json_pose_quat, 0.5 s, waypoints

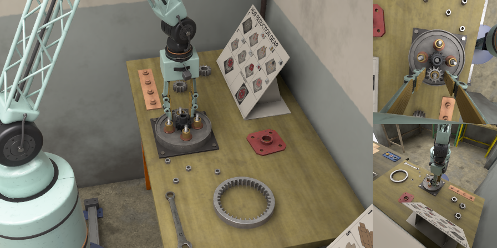R 254 -525 869, 0 0 -100, 0 100 0, 65. Camera -1043 -289 1938, 74 -15 -65, -21 -98 -1
{"arm": {"position": [0.254, -0.525, 0.869], "rotation": [0.000, 0.000, 1.000, 0.002], "gripper": 0.065}}

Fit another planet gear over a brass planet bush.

{"arm": {"position": [0.284, -0.531, 0.929], "rotation": [0.001, -0.001, 1.000, -0.001]}}
